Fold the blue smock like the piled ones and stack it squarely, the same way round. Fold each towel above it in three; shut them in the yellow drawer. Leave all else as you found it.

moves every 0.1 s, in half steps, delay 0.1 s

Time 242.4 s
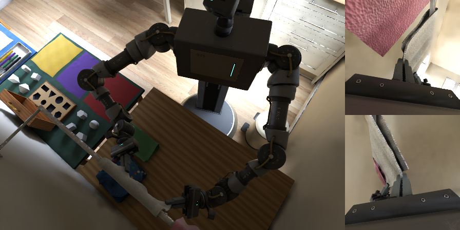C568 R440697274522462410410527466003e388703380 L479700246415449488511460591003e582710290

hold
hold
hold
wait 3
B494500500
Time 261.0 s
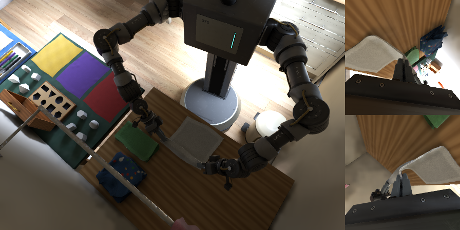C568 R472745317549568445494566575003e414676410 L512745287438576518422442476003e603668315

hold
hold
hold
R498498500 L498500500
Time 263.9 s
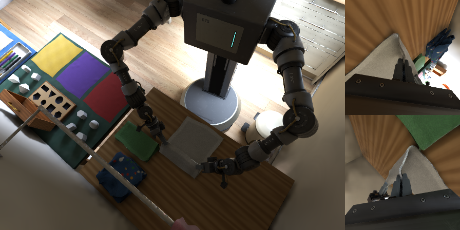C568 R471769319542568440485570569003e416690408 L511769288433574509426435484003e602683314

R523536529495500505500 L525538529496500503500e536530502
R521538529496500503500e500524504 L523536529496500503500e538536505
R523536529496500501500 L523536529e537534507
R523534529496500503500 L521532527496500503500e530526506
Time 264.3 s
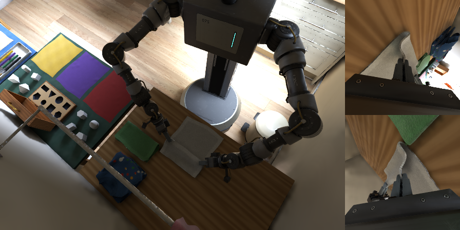C568 R475776324540567438483572567003e415696410 L515776293431572507427433486003e609689315

R519532525496500503500 L519532527
R517530522496500503500 L517532524496500503500
R515528522 L516530520
R510518515498500502500 L510520513498500502500
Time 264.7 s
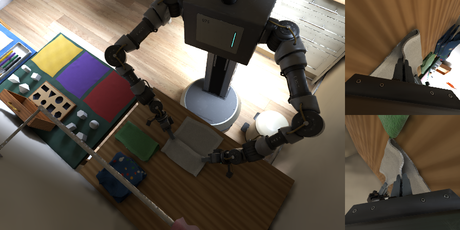C568 R480783330538566436482574565003e416701411 L519783299430571505429431489003e614693316

L505506505
R500502500
hold
hold
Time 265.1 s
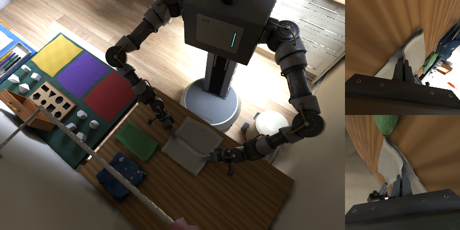C568 R481785331538566435481574565003e416703412 L521785300430571504429430489003e615695316

R500498500
L500498500
R502496502 L500498502
L500498502
hold
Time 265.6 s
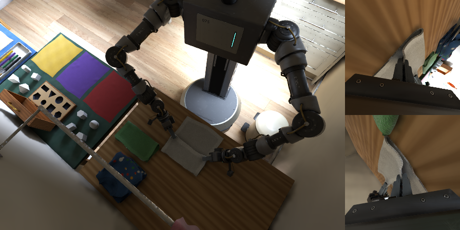C568 R481785331538566435481574565003e416703412 L521785300430571504429430489003e615695316

R500500500
hold
hold
R500500500500500500517 L500498500500500500517
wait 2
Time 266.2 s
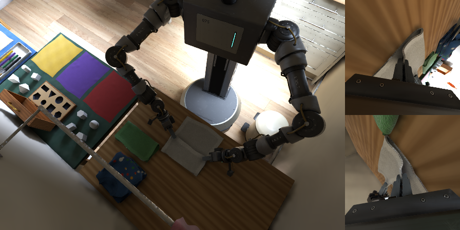C568 R481785331538566435481574565003e416703412 L521785301430571504429430489006e615695316

hold
hold
hold
hold
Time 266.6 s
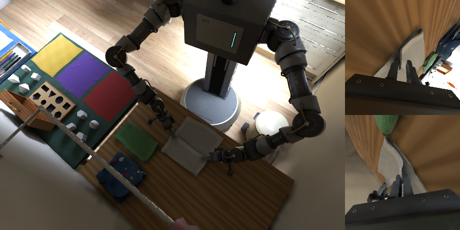C568 R481784331538566435481574565012e416703412 L521785301430571504429430489020e615695316

hold
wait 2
R495498507 L508500497
R486498518 L523498491
R476498529 L534498484
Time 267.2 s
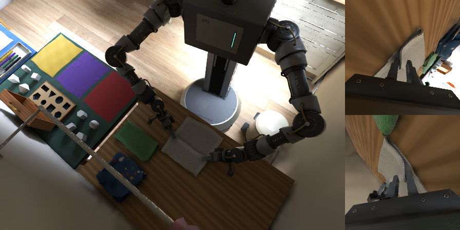C568 R481784331538566435481574565020e415703412 L521785300430571504429430489020e616695316

R474498533 L538496483
R478498528 L530498486
L515498492
hold
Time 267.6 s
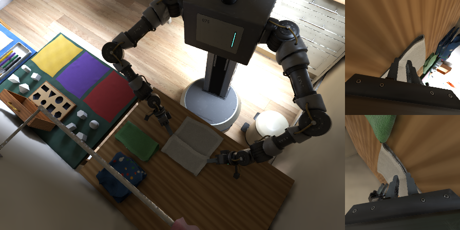C568 R476784337538566435481574565020e411703418 L528784297430571504429430489020e621694317

hold
R498500500
R500496502502500500520 L502498502500500498520
R507486511512508498500 L507486511505494491500
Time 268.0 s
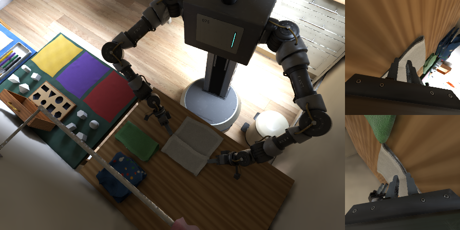C568 R476784337538566435481574565020e411703418 L528784297430571504429430489020e621694317

R516472520523514495500e502456480 L516472520513488479500
R521464527529520494500e505442472 L521464525515482474500
R519464527531520494500 L523464525518482472500
R519464527533520494500 L521466527518482472500e483442494
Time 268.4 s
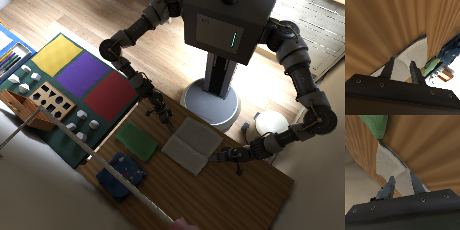C568 R478779341534574442491564577040e411695415 L531779301439579504422442477040e621687316

R519468527533520494500e511462477 L519466527516484472500e476444495
R525484525529524498500e531464460 L518484531511482473500
R527506524526526503500e541470447 L518502534505478478500
R532512520523528507500e556476438 L517514538502476480500
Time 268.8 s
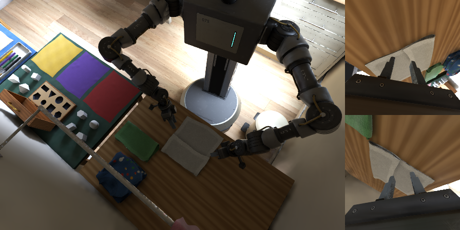C568 R483774347529584454506546588040e414687409 L535774307454589506417460461040e618678316

R534514520523530507500e560484441 L518516536502478480500e486510498
R532514520523530507500 L516514536502478480500
R530516522523528507500 L513514538502478480500
R530512520521528507500 L513512538500478480500
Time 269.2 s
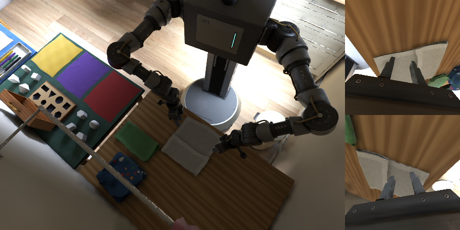C568 R489777351516592464522532592040e426683397 L539777314466594500420471447040e616679315

R532512520521530507500 L515514540500478480500
R532512522524530505500 L515514538502476480500
R533514522524528505500 L515514538502476482500
R532514522523528507500 L515514538502478482500
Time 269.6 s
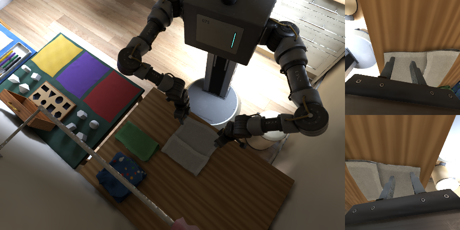C568 R495780355506597476540519590040e439682388 L542780322479598497427482434040e608678314

R533514524523528507500 L515514540502478480500
R533512524521530507500 L517512538502478480500
R532512522520528504500 L515512538500478482500
R521506513514518504500 L511508526500486488500
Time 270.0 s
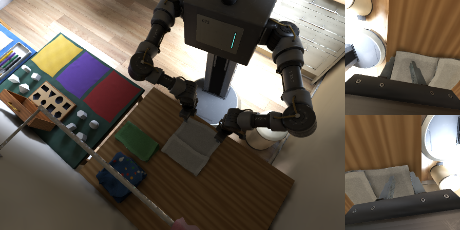C568 R502782360498600491557508582040e451684382 L545782329493600496436492424040e599679314

R507502505 L503504510501494494500
hold
hold
hold
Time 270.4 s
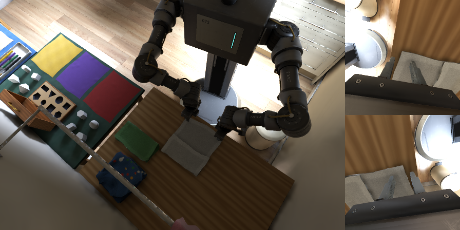C568 R504783361497600496561505579040e456685380 L546783332497600496439495421040e594679315

hold
hold
R500502500
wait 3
R498522498 L498520500
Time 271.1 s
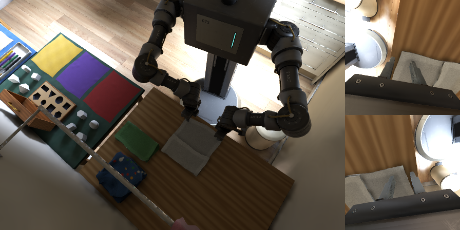C568 R504783361497600496561505579040e455685380 L546783332497600496439495421040e594679315

R494540497e504524500 L498540498e492526501
R494542497 L498542498
R498524498 L498526498
R502512502
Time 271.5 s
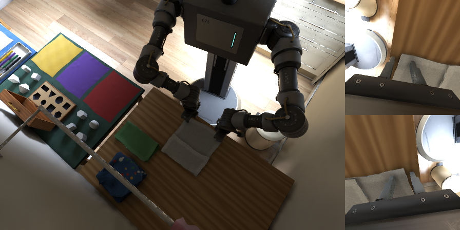C568 R503789360497600496561505579040e456689381 L545789331497600496439495421040e593683315

hold
L500502500
hold
hold
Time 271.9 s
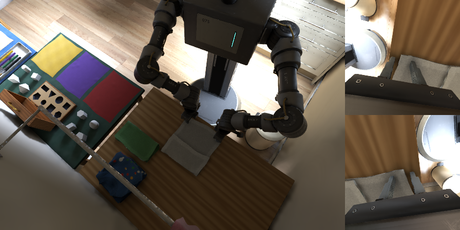C568 R503790360496600495561506579040e456690381 L545790331497600495439494421040e593685315

R497504496500500498494 L499502496500500500494
R495504493 L495502491
R491504489502500498494 L493502489502500500494
R491504489502500500494 L491502489
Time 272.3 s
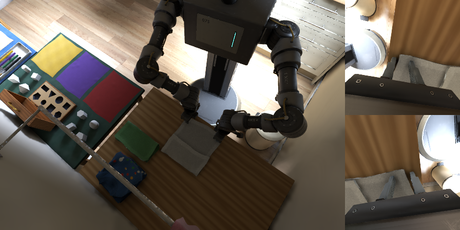C568 R503790360497600495561506579040e456690381 L545790331497600495439494421034e593685315

R491504489502500500494 L491502489500500498494
R491504491500500500494 L491502489
R493504493500500500494 L495502493500500500494
R497504496500500500494
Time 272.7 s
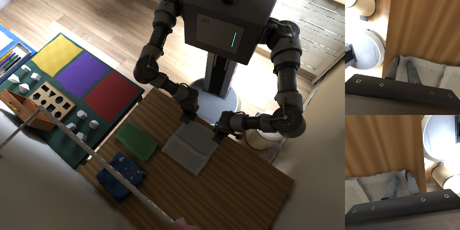C568 R501790358497600496561505579025e455690381 L544790329497600496439495421024e592684315

R498504500500500500494 L500502500500500500494
R500506500500500500494
R500506502502500498494 L500504500500500500496
R502504502502500498496
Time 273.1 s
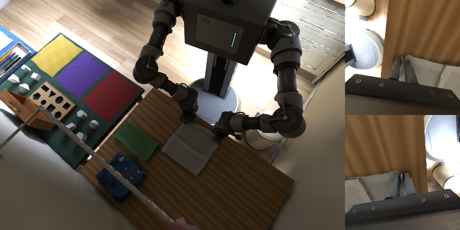C568 R501790357496600495561506579013e455690381 L543790328497600496439495421013e592684315

R502506502502500500497 L500504500502500500497
hold
R502506502500500500497 L502504500500500498497
hold
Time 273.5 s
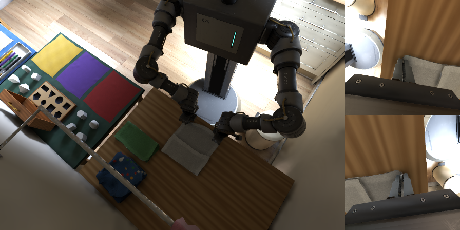C568 R501790357496600495561506579007e456690381 L543790328496600496439495421004e592684315

hold
R502506502502500498500
hold
R500502502 L500500500
